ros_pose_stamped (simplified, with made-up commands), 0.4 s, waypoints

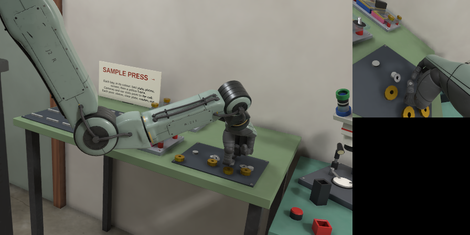R 448 -449 5, 1 0 -100, 98 -20 1, 10, tips 22 35 129, 24 76 131, 8 52 90, -13 49 79. Camera -491 -542 431, 91 27 -31, 31 -95 8
pose: {position: {x: 0.4477, y: -0.4494, z: 0.0051}, orientation: {x: 0.775, y: 0.632, z: 0.004, w: 0.006}}
gripper: {position: 0.0101}
thumb: {thumb_x: 0.0224, thumb_y: 0.0347, thumb_z: 0.1288}
index: {index_x: 0.0239, index_y: 0.0757, index_z: 0.1307}
middle: {middle_x: 0.0080, middle_y: 0.0522, middle_z: 0.0897}
ring: {ring_x: -0.0135, ring_y: 0.0487, ring_z: 0.0792}

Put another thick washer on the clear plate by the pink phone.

pose: {position: {x: 0.4477, y: -0.4494, z: 0.0051}, orientation: {x: 0.775, y: 0.632, z: 0.006, w: 0.003}}
gripper: {position: 0.0030}
thumb: {thumb_x: 0.0224, thumb_y: 0.0376, thumb_z: 0.1285}
index: {index_x: 0.0240, index_y: 0.0701, index_z: 0.1303}
middle: {middle_x: 0.0080, middle_y: 0.0522, middle_z: 0.0894}
ring: {ring_x: -0.0135, ring_y: 0.0490, ring_z: 0.0785}
